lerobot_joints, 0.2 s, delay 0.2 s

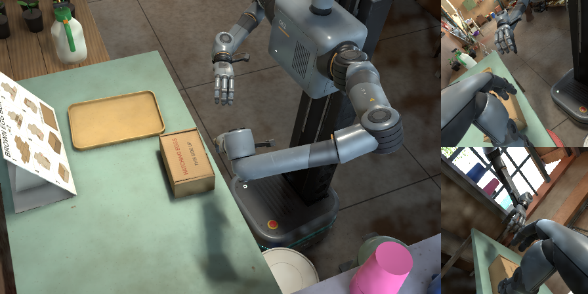R joints -35 47 -13 136 -74 30 100, 325 -63 947, 34 57 -75, 37 65 66, 64, tips 16 6 124, 27 87 124, 6 87 125, -16 88 121. L joints 85 85 -99 102 -41 66 95, 450 196 985, -9 5 -99, 19 98 4, 89, tips 17 6 123, 28 -99 125, 6 -100 124, -17 -99 121. Torso joints 645. Base. Camera 962 914 2080, -35 -54 -76, -87 49 4
{"right_j1.pos": -34.6, "right_j2.pos": 47.4, "right_j3.pos": -13.3, "right_j4.pos": 136.5, "right_j5.pos": -74.1, "right_j6.pos": 29.8, "right_j7.pos": 99.8, "right_grip.pos": 67, "right_thumb_x.pos": 16.5, "right_thumb_y.pos": 6.0, "right_thumb_z.pos": 123.5, "right_index_x.pos": 27.2, "right_index_y.pos": 86.9, "right_index_z.pos": 124.4, "right_middle_x.pos": 5.6, "right_middle_y.pos": 86.9, "right_middle_z.pos": 124.5, "right_ring_x.pos": -16.3, "right_ring_y.pos": 87.8, "right_ring_z.pos": 121.0, "left_j1.pos": 85.2, "left_j2.pos": 85.2, "left_j3.pos": -98.9, "left_j4.pos": 101.9, "left_j5.pos": -41.0, "left_j6.pos": 65.8, "left_j7.pos": 95.3, "left_grip.pos": 92, "left_thumb_x.pos": 16.5, "left_thumb_y.pos": 5.9, "left_thumb_z.pos": 123.5, "left_index_x.pos": 28.4, "left_index_y.pos": -99.0, "left_index_z.pos": 124.7, "left_middle_x.pos": 5.6, "left_middle_y.pos": -99.7, "left_middle_z.pos": 124.2, "left_ring_x.pos": -17.3, "left_ring_y.pos": -99.2, "left_ring_z.pos": 120.8, "t1.pos": 644.9, "forward.pos": 0.0, "left.pos": 0.0, "turn_left.pos": 0.0}

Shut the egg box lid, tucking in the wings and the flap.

{"done": true}
